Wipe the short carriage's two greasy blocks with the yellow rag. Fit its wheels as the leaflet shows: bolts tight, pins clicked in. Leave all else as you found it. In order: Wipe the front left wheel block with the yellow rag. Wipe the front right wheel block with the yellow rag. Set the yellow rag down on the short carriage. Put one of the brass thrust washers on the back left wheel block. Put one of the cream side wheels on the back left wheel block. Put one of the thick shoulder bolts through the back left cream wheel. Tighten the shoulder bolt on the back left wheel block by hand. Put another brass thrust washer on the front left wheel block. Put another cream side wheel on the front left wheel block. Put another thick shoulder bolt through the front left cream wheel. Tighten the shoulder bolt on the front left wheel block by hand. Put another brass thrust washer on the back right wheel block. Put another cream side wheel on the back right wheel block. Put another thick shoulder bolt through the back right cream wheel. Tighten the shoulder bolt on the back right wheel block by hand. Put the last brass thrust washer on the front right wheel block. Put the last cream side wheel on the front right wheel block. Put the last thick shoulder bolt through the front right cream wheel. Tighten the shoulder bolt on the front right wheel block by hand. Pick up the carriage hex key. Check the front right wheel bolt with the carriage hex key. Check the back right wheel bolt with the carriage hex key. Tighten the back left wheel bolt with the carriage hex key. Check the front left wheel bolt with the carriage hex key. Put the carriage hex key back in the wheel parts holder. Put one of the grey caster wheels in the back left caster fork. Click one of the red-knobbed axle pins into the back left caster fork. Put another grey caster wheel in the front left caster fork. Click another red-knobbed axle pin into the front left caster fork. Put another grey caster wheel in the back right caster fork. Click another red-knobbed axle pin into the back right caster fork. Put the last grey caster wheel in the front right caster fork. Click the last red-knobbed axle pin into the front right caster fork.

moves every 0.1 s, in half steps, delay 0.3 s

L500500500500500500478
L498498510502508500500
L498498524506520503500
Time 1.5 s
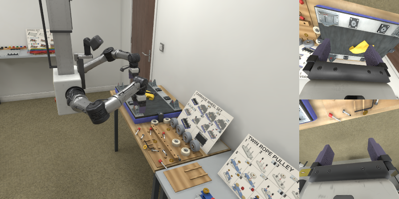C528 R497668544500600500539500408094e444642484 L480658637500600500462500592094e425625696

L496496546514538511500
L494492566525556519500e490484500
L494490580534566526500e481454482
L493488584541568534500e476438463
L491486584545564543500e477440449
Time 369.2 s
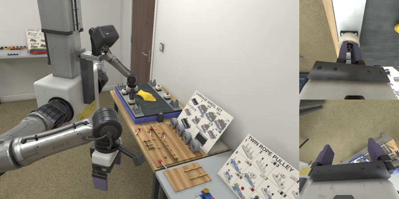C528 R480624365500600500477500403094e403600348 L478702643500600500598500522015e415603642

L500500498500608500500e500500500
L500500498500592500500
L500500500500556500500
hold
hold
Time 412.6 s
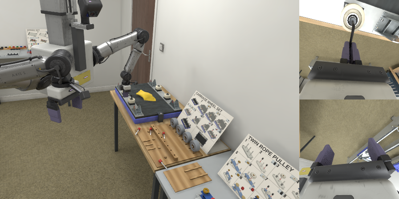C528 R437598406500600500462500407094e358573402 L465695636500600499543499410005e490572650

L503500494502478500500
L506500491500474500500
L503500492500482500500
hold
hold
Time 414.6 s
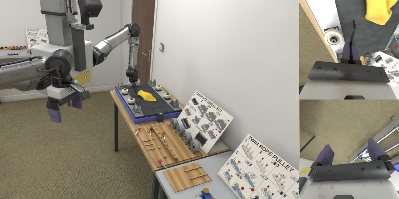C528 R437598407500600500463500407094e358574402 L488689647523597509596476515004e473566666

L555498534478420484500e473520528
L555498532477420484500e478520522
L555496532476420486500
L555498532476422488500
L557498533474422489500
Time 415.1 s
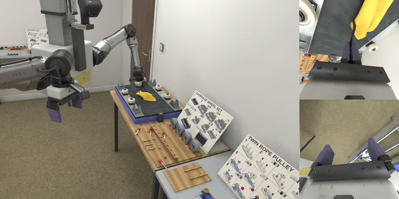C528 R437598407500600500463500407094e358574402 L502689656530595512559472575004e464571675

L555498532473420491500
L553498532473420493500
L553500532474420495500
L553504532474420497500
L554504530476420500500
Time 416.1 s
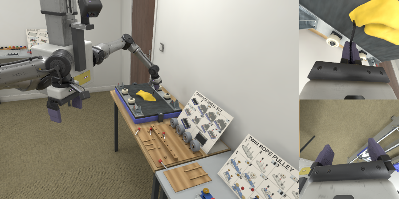C528 R437598407500600500463500407094e358574402 L532689673523597510423512562004e459593683

L548506529485420514500
L548506527489426514500
L539508519494442513500
L526508513496460509500
L512504510499480504500
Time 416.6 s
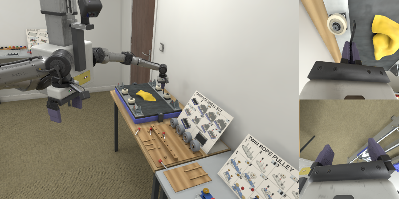C528 R437598407500600500463500407094e358574402 L545690681508600503401508489004e461626678

L505500507502494502500
hold
hold
L500502512500500498500
L502506525
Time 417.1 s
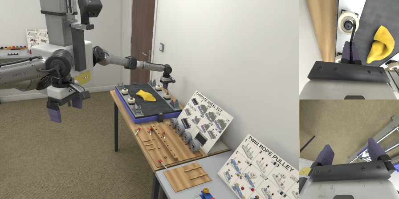C528 R437598407500600500463500407094e358574402 L551692684500600500409499458004e472633668

L504508525
L503510515
L501512506
L500510502
L500506500
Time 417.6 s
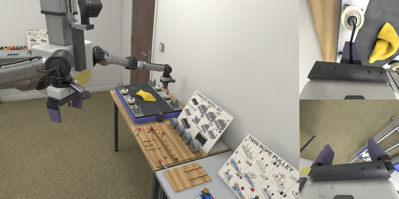C528 R437598407500600500463500407094e358574402 L551693688500600500410500457004e473633667

hold
hold
L504502501500508500500
L508502503500518500500
L511502504500524500500
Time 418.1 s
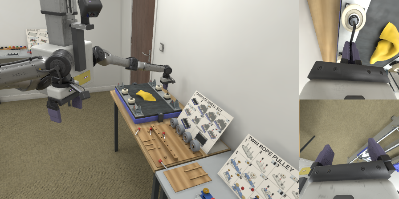C528 R437598407500600500463500407094e358574402 L551695689500600500409500458004e474634666

L511502504500526500500
L514502502500528500500
L514502502500528500500
L516502503500530498500
L516502501500530498500
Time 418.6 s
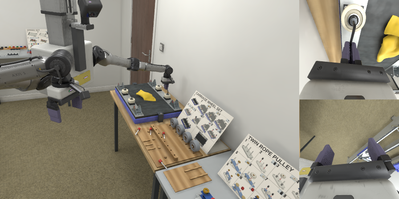C528 R437598407500600500463500407094e358574402 L553695690500600500403500475004e478634663

L514502501500528498500
L512502500500524498500
hold
L504502499500508500500
hold
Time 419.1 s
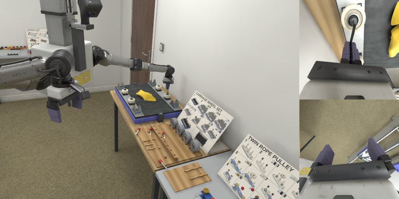C528 R437598407500600500463500407094e358574402 L556695690500600500400500496004e484632657

hold
L508502499500512498500
L510502500500520498500
L510502500500516498500
hold
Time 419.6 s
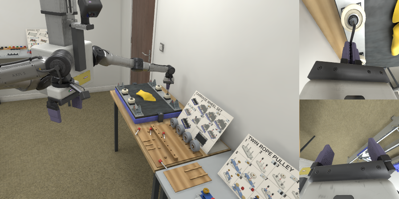C528 R437598407500600500463500407094e358574402 L557695690500600500400500502004e486631655

hold
hold
L506500499500512498500e512494488
L509500497500518498500e518486481
L509500497500516498500e513490486
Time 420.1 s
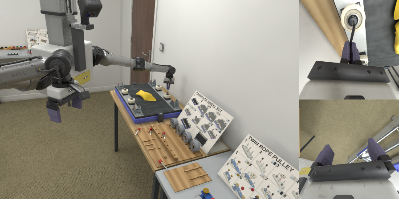C528 R437598407500600500463500407094e358574402 L558695690499600500400499508004e490628651

Le503500496
L509500497
hold
L509500497500506498500
L504502499500494498500e478518522
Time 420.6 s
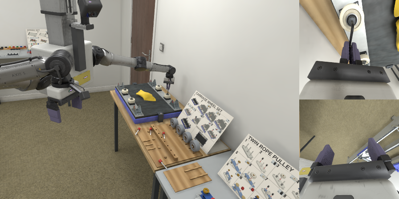C528 R437598407500600500463500407094e358574402 L558695690499600500401499513006e493626648

L498502500501482496500e457534547
L492502501501476496500
L490502500500476498500
L492502499500484500500
hold
hold
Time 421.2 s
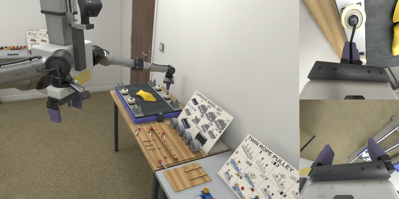C528 R437598407500600500463500407094e358573402 L557695690500600500400500500004e486631655

hold
L500496500
L500490500
L500482500500504500500
L498476502500514500500
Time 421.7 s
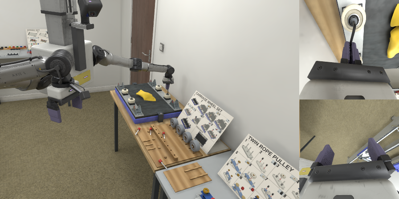C528 R437598407500600500462500407094e358573402 L556695690500600500400500493004e483632657

L492480509500538500500
L487490514500562500500
L483496513498578500500
L481500515500584500500
L483500517500586500500
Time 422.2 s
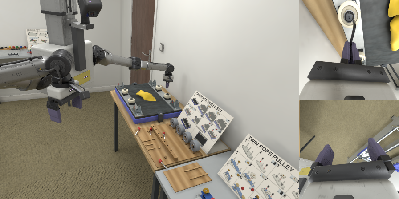C528 R437598407500600500463500407094e358573402 L555691692500600500401500513004e481631661

L483500515500586500500
L483500515500586500500
L483500515500586500500
L483500517500586500500e486488520
L483500517500586500500
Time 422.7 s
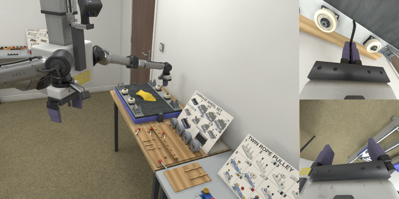C528 R437598407500600500463500407094e358573402 L551690695500600500433500575004e476630666

L483500517500586500500
L483500515500586500500
L483500515500586500500
L483500515500586500500
L483500515500588500500
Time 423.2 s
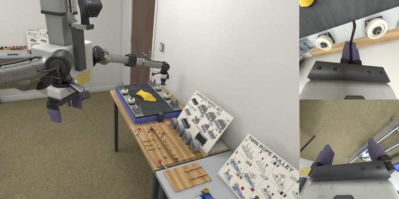C528 R437598407500600500463500407094e358574402 L546691700500600500516500599004e471628670

L483500517500588500500
L483500517500586500500
L483500515500586500500
L483500517502586500500
L483500517500586500500
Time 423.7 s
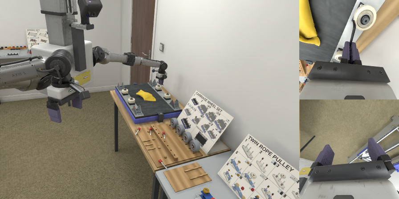C528 R437598407500600500463500407094e358574402 L541691704500600500578500563004e468626674

L483500515500588500500
L483500515500586500500
L483500517500586500500
L485502516500582500500
L488506512500564500500
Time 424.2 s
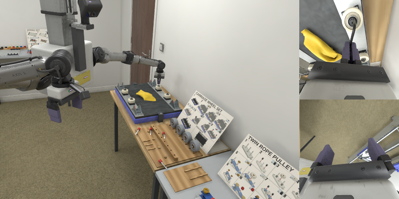C528 R437598407500600500463500407094e358574402 L536691709500600500598500479004e464624677

L491508506500542500500
L495506503502520500500
hold
L502498500500502500500
hold
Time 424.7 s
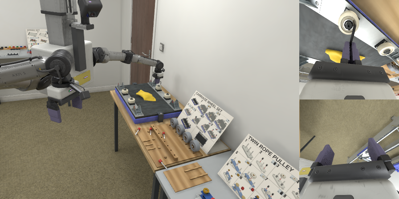C528 R437598407500600500463500407094e358574402 L533692712500600500572500430004e462623679

L500500500
hold
hold
L486502498e488478512
L474504495e478462522
L474510495498500500500
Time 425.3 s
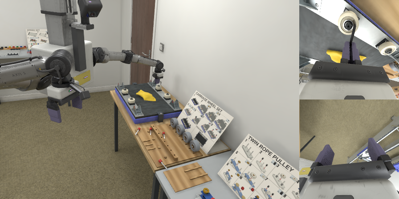C528 R437598407500600500463500407094e358574402 L533692712500600500569500428004e462623679

L485512495
L494510497
L498510500
hold
L500502500
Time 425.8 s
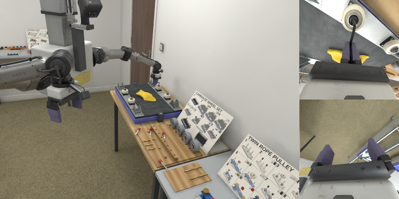C528 R437598407500600500463500407094e358574402 L528694711500600500569500428004e458617682

hold
hold
L497502504500508500500
L495502507500518500500
L492502509500524500500
L492502511502526500500
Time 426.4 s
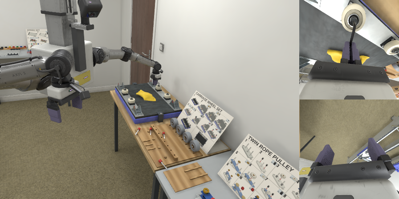C528 R437598407500600500463500407094e358574402 L528695711500600500569500427004e458618682

L492502513502528500500
L494502511500528500500
L497502506500522500500e492526499
L497502506e486538498
L497502506500508500500e490526498
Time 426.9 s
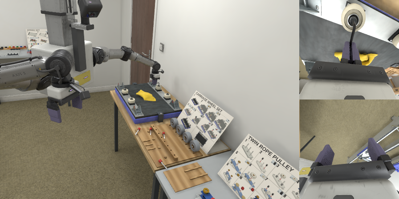C528 R437598407500600500463500407094e358574402 L527695713500600500551499414004e458617682

Le496510499
hold
hold
hold
L498498502
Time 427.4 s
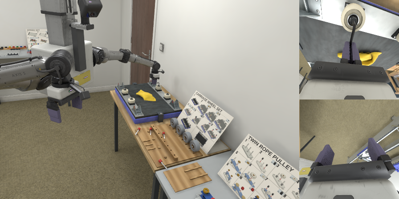C528 R437598407500600500462500407094e358574402 L526695714500600499545499411004e456622682

L500492502502502500500
L500480502502498500500
L504470501500488500500
L516468499500464500500
L531472499502440500500
L540478501502422498500
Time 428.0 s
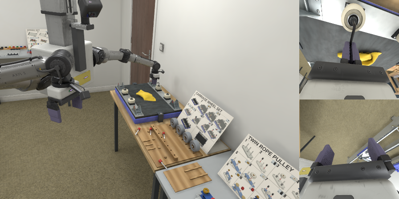C528 R437598407500600500462500407094e358574402 L526695714500600500546500411004e455622682

L548484505505412497500
L553486512506410499500
L550490513506416499500
L541496511507436497500
L524506502504458499500
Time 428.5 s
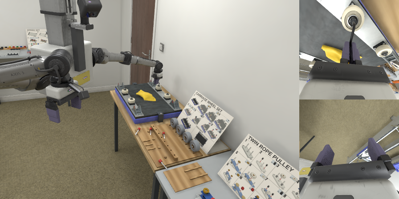C528 R436597406500600500463499407094e358574402 L531693710499600498581500441005e461626678

L507510495502478498500
hold
hold
hold
hold
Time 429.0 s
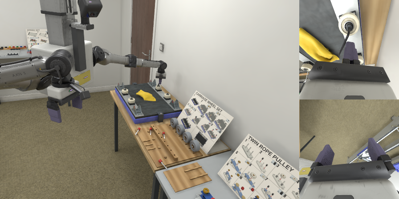C528 R437598407500600500463500407094e358574402 L540692711499600500600501496000e471630670

L498490500500500500527
L498478500502504500500
L490470500506514499500
L481468494509524497500
L477476492509528497500
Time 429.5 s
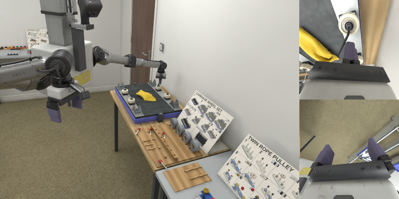C528 R437598407500600500463500407094e358574402 L540692711500600501600500497000e470629671

L481488491508526499500
L489496492504516501500
L497498495500506500500
hold
L500500500500500500500
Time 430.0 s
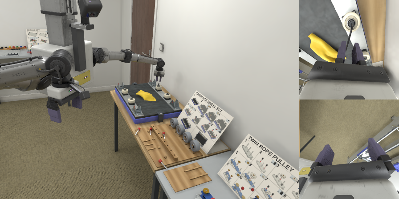C528 R437598407500600500463500407094e358574402 L536685710502600508597500478024e459621680

hold
hold
B499501500
L500500498 B498502499
L498500498 B498502498
L498498498 B498502498
